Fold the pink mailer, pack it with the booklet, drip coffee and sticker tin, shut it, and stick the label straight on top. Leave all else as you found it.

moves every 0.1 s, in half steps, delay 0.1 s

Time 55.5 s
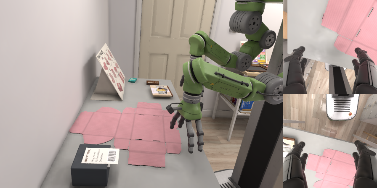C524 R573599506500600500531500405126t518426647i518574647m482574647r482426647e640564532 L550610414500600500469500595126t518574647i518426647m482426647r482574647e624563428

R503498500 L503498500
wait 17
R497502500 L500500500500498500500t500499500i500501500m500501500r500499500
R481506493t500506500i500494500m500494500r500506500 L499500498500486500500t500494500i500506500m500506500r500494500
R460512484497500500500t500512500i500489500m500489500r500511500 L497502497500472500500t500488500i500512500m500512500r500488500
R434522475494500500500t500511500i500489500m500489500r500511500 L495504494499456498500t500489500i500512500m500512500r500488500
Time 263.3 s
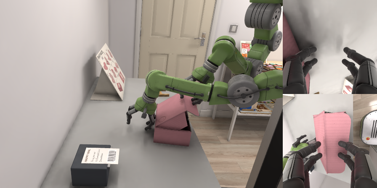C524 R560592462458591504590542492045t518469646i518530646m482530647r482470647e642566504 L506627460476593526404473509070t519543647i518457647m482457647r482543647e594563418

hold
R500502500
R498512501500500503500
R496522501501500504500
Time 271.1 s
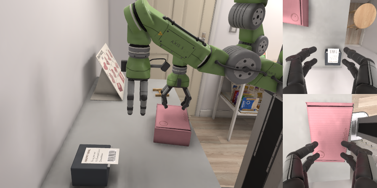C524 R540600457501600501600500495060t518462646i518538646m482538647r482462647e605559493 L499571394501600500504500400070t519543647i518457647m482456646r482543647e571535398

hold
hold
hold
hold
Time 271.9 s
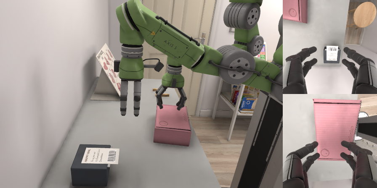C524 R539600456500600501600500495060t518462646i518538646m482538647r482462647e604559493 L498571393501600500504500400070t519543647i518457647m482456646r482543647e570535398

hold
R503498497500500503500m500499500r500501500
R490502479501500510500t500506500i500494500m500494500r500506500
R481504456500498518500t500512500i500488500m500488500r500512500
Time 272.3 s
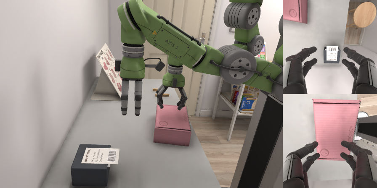C524 R540599456498600501600502495059t518462646i518537646m482537647r482463647e604560493 L499570393500600500504500400070t519543647i518457647m482456646r482543647e571535398

R470506428499496533500t500512500i500488500m500488500r500512500
R465508406498496544500t500512500i500488500m500488500r500512500
R464506396498496549500t500502500i500499500m500498500r500502500
R464506396498496549500t500508498i500489497m500488497r500512497
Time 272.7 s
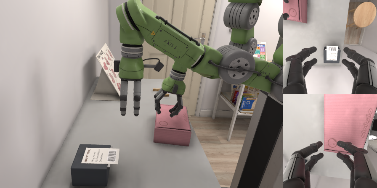C524 R531601439473596501596527498031t518477647i518524647m482524647r482476647e602568487 L499570393500600500504500400070t519543647i518457647m482456646r482543647e571535398

R461508396496496551500t500502500i500498500m500498500r500502500
R459510396496496551500t500504500i500496500m500496500r500504500
R467506415497496542500t500500501i500500501
R485502455t500511497i500485495m500484495r500516495
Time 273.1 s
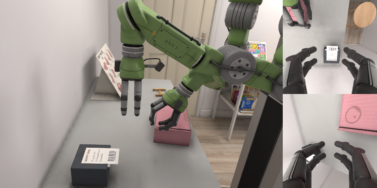C524 R521603417441581500581559500024t518480646i518520646m482519646r482480646e600572478 L499570393500600500504500400070t519543647i518457647m482456646r482543647e571535398

R499500490497498508500t500501500i500499500m500499500r500501500
Rt500504499i500494499m500494499r500506499
R504498505t500496502i500506503m500507503r500493503
hold
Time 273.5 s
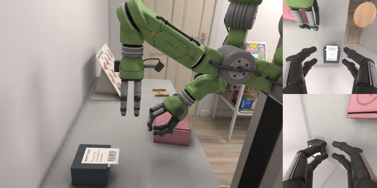C524 R520603414436577499577564500013t518485645i518514645m482513645r482487645e601573478 L499570393500600500504500400070t519543647i518457647m482456646r482543647e571535398

hold
Rm500502500r500498500e499506498
hold
R501498502
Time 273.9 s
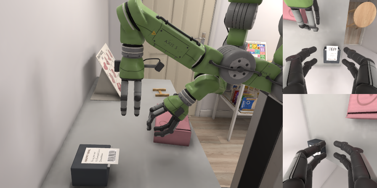C524 R520603414436577499577564500020t518482647i518518647m482518647r482482647e600574478 L499570393500600500504500400070t519543647i518457647m482456646r482543647e571536398

Re492528488
hold
hold
hold
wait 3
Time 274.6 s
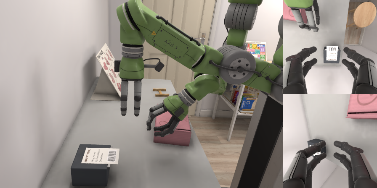C524 R520603414436577499577564500020t518482647i518518647m482518646r482482646e600574478 L499570393500600500504500400070t519543647i518457647m482456646r482543647e571535398

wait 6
R492502478501498510500
R478506450500498524500
R467510421500498537500
R459510403499496545500
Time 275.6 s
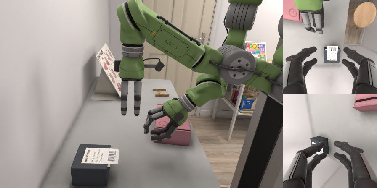C524 R515604404425566499566575501020t518482647i518518647m482518646r482482646e599574471 L499570393500600500504499400070t519543647i518457647m482456646r482543647e571535398

R465508409498496541500
R477506433498496531500
R489502465497496518500
hold
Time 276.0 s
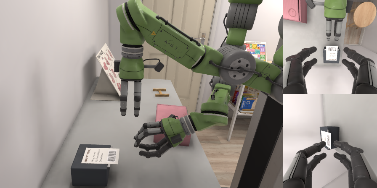C524 R508605389412548497547588502020t518482647i518518647m482518646r482482646e596573461 L499570393500600500504500400070t519543647i518457647m482456646r482543647e571535398

hold
hold
hold
hold
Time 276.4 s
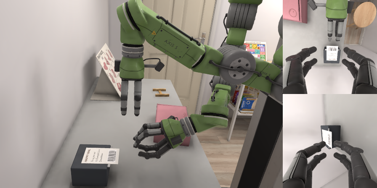C524 R508605389412547496547588502020t518482647i518518647m482518646r482482646e596573461 L499570393500600500504500400070t519543647i518457647m482456646r482543647e571535398

hold
R500498503
hold
hold
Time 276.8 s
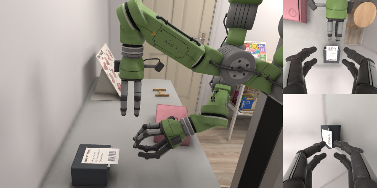C524 R508605389412547496547588502020t518482647i518518647m482518646r482482646e596573461 L499570393500600500504500400070t519543647i518457647m482456646r482543647e571535398

hold
hold
R487526503500500518500
R473552502499500535500
R467554499499500533500
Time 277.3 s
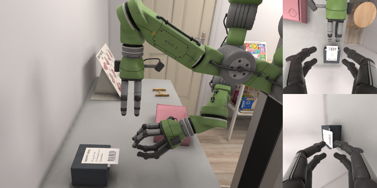C524 R505609389408539497539592502020t518482647i518518647m482518646r482482646e596575460 L499570393500600500504500400070t519543647i518457647m482456646r482543647e571535398

R463534497498500523500
R457518499499498511500
R456508501t500503500i500497500m500498500r500502500
R457502499t500503499i500496499m500496499r500504499
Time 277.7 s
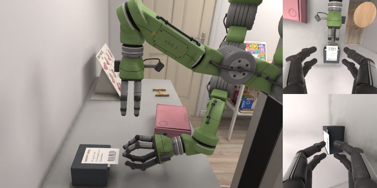C524 R496615389403526496526597502020t518482647i518518647m482518646r482482646e590572455 L499570393500600500504500400070t519543647i518457647m482456646r482543647e571535398

R463500500t500510496i500486495m500486495r500513495
R480496501t500504500i500496500m500496500r500504500
R496492501t500502501i500498501m500498501r500502501
R501490502t500500502i500500503m500501503r500499503
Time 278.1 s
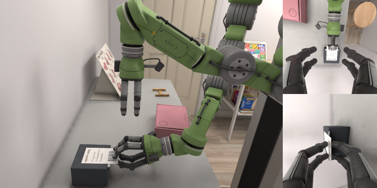C524 R490615388403526496526597502005t518489645i518510645m482510645r482490645e587570453 L499570393500600500504500400070t519543647i518457647m482456646r482543647e571535398

R503486503t500503501i500497501m500498501r500502501
R503486503t500504500i500495500m500496500r500504500
R503488503t500505500i500494500m500495500r500505500
R501490502t500505500m500495500r500505500
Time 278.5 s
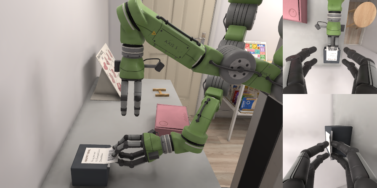C524 R490613388404526496526597502000t518492647i518508647m482509646r482491646e587570454 L499570393500600500504500400070t519543647i518457647m482456646r482543647e571535398

Rt500501500i500498499m500498500r500503500
R501498502498500501500t500511494i500484491m500485492r500515492
Rt500520488i500470481m500473483r500527483
Rt500525484i500463474m500465475r500534476
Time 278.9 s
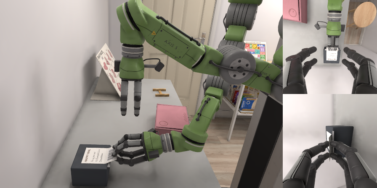C524 R490613388403526496526597501000t518494646i518506646m482506646r482494646e587570454 L499570393500600500504500400070t519543647i518457647m482456646r482543647e571535398

Rm500467477
Ri500466476
R504498502
hold
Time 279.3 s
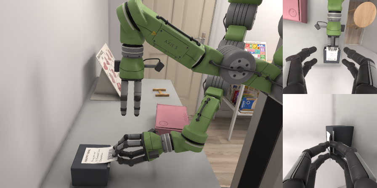C524 R490613388403526496526597501000t518495646i518505646m482505645r482495645e587570454 L499570393500600500504500400070t519543647i518457647m482456646r482543647e571535398

hold
R504488502e499482498
R508476503
R522470505
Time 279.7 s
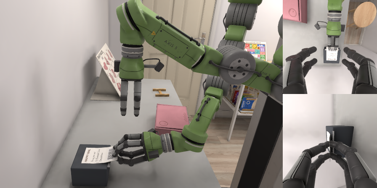C524 R490611388403525496525597501000t518495646i518505646m482505645r482495645e588568454 L499570393500600500504500400070t519543647i518457647m482456646r482543647e571535398

R538470507
R549450511500502500500
R557438520
R563452543500504500500
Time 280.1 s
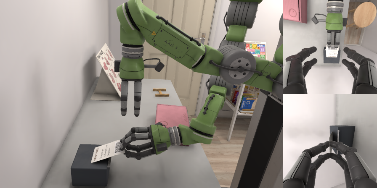C524 R498602390404526496526596501000t518495646i518505646m482505645r482495645e595573461 L499570393500600500504500400070t519543647i518457647m482456646r482543647e571535398

R563474567500506503500
R563490583500506503500
R565496589501506502500
R565498592501508502500
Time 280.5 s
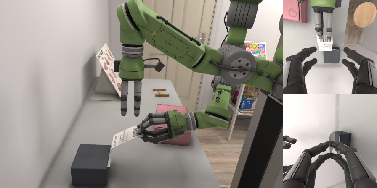C524 R512597404404526498526596500000t518495646i518505646m482505645r482495645e605579478 L499570393500600500504500400070t519543647i518457647m482456646r482543647e571535398

R564500590500508503500
R564500590498508501500
R567498590
R567500590501506502500
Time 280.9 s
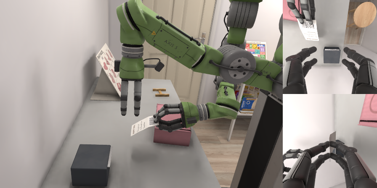C524 R527597423404527502527596499000t518495646i518505646m482505645r482495645e614581497 L499570393500600500504500400070t519543647i518457647m482456646r482543647e571535398

R564500590501508502500
R564500590501508502500
R564500590500508503500
R565500589500508503500
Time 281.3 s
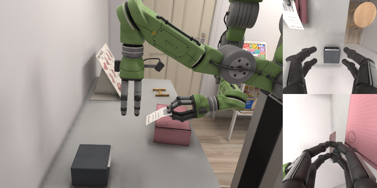C524 R541597442404526505526596499000t518495646i518505646m482505645r482495645e617578517 L499570393500600500504500400070t519543647i518457647m482456646r482543647e571535398

R563500586
R550500571501506502500
R534500550
R518500524
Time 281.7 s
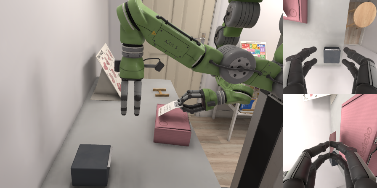C524 R553597459404526508526597498000t518495646i518505646m482505645r482495645e614573531 L499570393500600500504500400070t519543647i518457647m482456646r482543647e571535398

R506500508
hold
R503500500500502500500
R503500500
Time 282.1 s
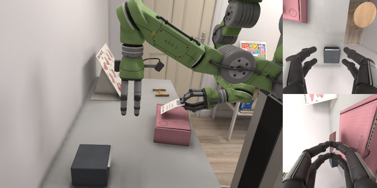C524 R555597461404526509526597498000t518495646i518505646m482505645r482495645e613573531 L499570393500600500504500400070t519543647i518457647m482456646r482543647e571535398

hold
hold
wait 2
R503500497
hold
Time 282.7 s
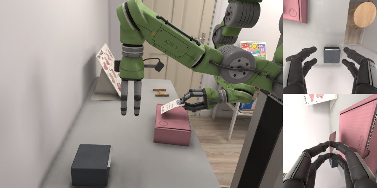C524 R555597461404526510526597498000t518495646i518505646m482505645r482495645e613573531 L499570393500600500504500400070t519543647i518457647m482456646r482543647e571535398

hold
hold
R503522500
R503542497499502498500
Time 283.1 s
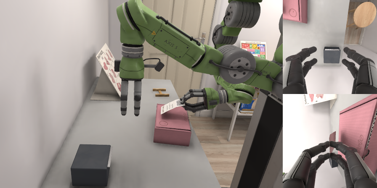C524 R555599460404526510526597498000t518495646i518505646m482505645r482495645e613574530 L499570393500600500504500400070t519543647i518457647m482456646r482543647e571535398

R506540498499502483500
R507530499497500466500
R507522502495500457500
R506516500495500454500
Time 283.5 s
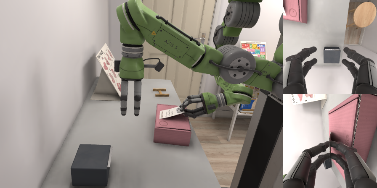C524 R556607460411545510545589495000t518495646i518505646m482505645r482495645e616574530 L499570393500600500504500400070t519543647i518457647m482456646r482543647e571535398

R506512500498500457500
R503510500496500461500t500518489i500473484m500474484r500525484
R497502500497500463500t500507497i500490496m500491496r500509496
R490492501496500464500t500499500i500501500m500501500r500499500
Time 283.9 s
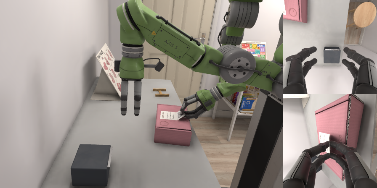C524 R556610460429570508570571492000t518495646i518505646m482505646r482495645e623573528 L499570393500600500504500400070t519543647i518457647m482456646r482543647e571535398

R488490502496500464500t500499500m500501500r500499500
R488492502497500463500t500498500i500502500m500501500r500499500
R487492500497500463500t500498500i500502500m500501500r500498500
R487494500496500464500t500494500i500507500m500505500r500494500
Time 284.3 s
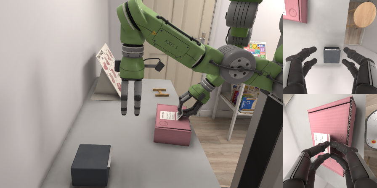C524 R554609460451587506587549490000t518492646i518507646m482508646r482492646e627573518 L499570393500600500504500400070t519543647i518457647m482456646r482543647e571535398

R487498500496500461500t500489500i500515500m500513500r500487500
R487504500497500460500t500484500i500523500m500517500r500483500
R488508502496500461500t500485501i500525500m500516501r500485501
R490510501497500463500i500520499
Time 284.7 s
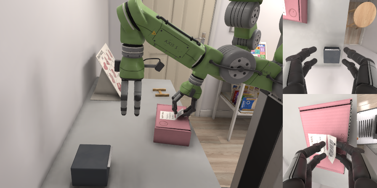C524 R552610460478598502597522489034t518476646i518526646m482524646r482477646e622571506 L499570393500600500504500400070t519543647i518457647m482456646r482543647e571535398

R493512501497500466500t500496500i500514499m500505500
R494512502495500470500i500508500m500502500r500498500
R497508503497500481500i500501501
Ri500492502
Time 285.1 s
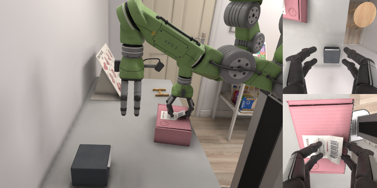C524 R551612460500600499599500489050t518472647i518539645m482530647r482472647e615569500 L499570393500600500504500400070t519543647i518457647m482456646r482543647e571535398

Ri500490501m500499500
Ri500492501
R501502502t500496500i500499500m500503500r500496500
R501506502501500492500t500490500i500507500m500510500r500490500
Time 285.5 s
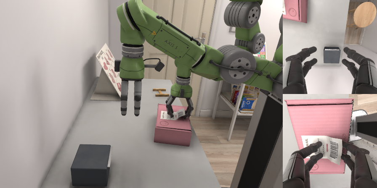C524 R551612460500600500599500489043t518472647i518531647m482529647r482472647e615569499 L499570393500600500504500400070t519543647i518457647m482456646r482543647e571535398

R501512502499500483500t500485500i500514500m500517499r500485500
Rt500485500i500516500m500521499r500482501
R508510501t500483501i500509500m500523498r500480501
R511512501t500483501i500503500m500515499r500480501
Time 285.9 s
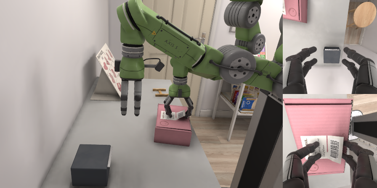C524 R551612460507600499599493489069t518460646i518546647m482547646r482464646e612567498 L499570393500600500504500400070t519543647i518457647m482456646r482543647e571535398

R510512502t500487501m500500501r500481501
R507512502500498494500t500489500i500499500m500495501r500483500
R507512502t500493500m500495501r500485500
R507512502t500502500i500495500m500495500r500500501
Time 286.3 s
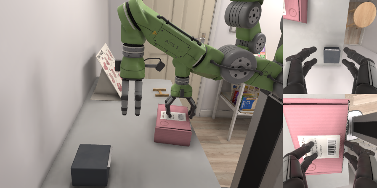C524 R553612460507600499599493490080t518449646i518545647m482547646r482455645e613567499 L499570393500600500504500400070t519543647i518457647m482456646r482543647e570535398

R507512502t500511500i500488499m500489500r500512500
R510512502t500518500i500481498m500482499r500521499
R514512501t500515499i500486498r500518499
R517512501t500509500i500497500m500494499r500507500
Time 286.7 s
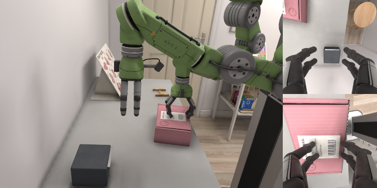C524 R553612460506600499599494490055t518458646i518529645m482532646r482470645e614567499 L499570393500600500504500400070t519543647i518457647m482456646r482543647e571535398

R517510501t500497501i500516502m500513501r500485502
R517510501t500495501m500515501
R511508501500502497500t500496501r500486501
R497496503501502507500r500487501
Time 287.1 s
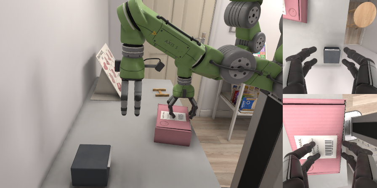C524 R555612460506600499599494490074t518453647i518544647m482543647r482463646e615567500 L499570393500600500504500400070t519543647i518457647m482456646r482543647e571535398

R483484504501500517500r500487501
R463482506502500514500t500501500r500494500
R453492506r500501500
R466506503r500503500
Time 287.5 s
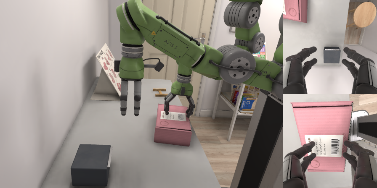C524 R548610461498600501599502489075t518454647i518545647m482544647r482452647e613568498 L499570393500600500504500400070t519543647i518457647m482456646r482543647e571535398

R484518500498500501500t500501500r500503500
R496524501
R500520500
R504520502i500498500
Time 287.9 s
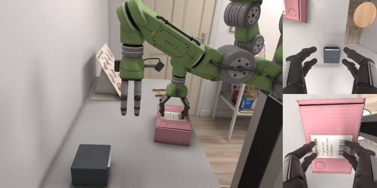C524 R545612461498600500599502489076t518455647i518547646m482545646r482454647e611569497 L499570393500600500504500400070t519543647i518457647m482456646r482543647e571535398

hold
R501518502i500498501
Rm500501501
hold
